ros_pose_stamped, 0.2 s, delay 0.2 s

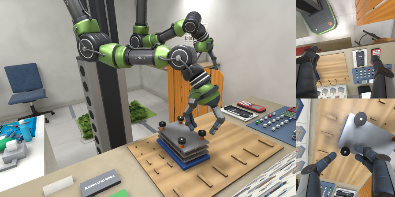R 594 -30 119, 0 0 -100, -98 -22 0, 45, tips 0 -32 145, 12 31 146, -12 31 146. L 371 320 221, 0 0 -100, 44 90 0, 126, tips 0 75 145, 12 -74 147, -12 -74 147. Base. Camera 857 -473 429, -71 60 -37, 66 75 -7
right_pose: {position: {x: 0.5940, y: -0.0305, z: 0.1191}, orientation: {x: 0.780, y: -0.626, z: 0.002, w: 0.000}}
right_gripper: {position: 0.0454}
right_thumb: {thumb_x: 0.0000, thumb_y: -0.0316, thumb_z: 0.1453}
right_index: {index_x: 0.0115, index_y: 0.0311, index_z: 0.1464}
right_middle: {middle_x: -0.0115, middle_y: 0.0306, middle_z: 0.1461}
left_pose: {position: {x: 0.3712, y: 0.3203, z: 0.2215}, orientation: {x: -0.228, y: -0.974, z: -0.002, w: 0.001}}
left_gripper: {position: 0.1261}
left_thumb: {thumb_x: 0.0000, thumb_y: 0.0752, thumb_z: 0.1454}
left_index: {index_x: 0.0115, index_y: -0.0741, index_z: 0.1465}
left_middle: {middle_x: -0.0115, middle_y: -0.0741, middle_z: 0.1465}
base: {forward: 0.0000, left: 0.0000, turn_left: 0.000}

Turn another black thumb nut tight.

right_pose: {position: {x: 0.5939, y: -0.0304, z: 0.1057}, orientation: {x: 0.781, y: -0.624, z: 0.002, w: -0.002}}
right_gripper: {position: 0.0365}
right_thumb: {thumb_x: 0.0000, thumb_y: -0.0276, thumb_z: 0.1452}
right_index: {index_x: 0.0115, index_y: 0.0261, index_z: 0.1464}
right_middle: {middle_x: -0.0115, middle_y: 0.0266, middle_z: 0.1461}
left_pose: {position: {x: 0.3710, y: 0.3204, z: 0.2214}, orientation: {x: -0.228, y: -0.974, z: -0.002, w: 0.001}}
base: {forward: 0.0001, left: 0.0002, turn_left: 0.001}
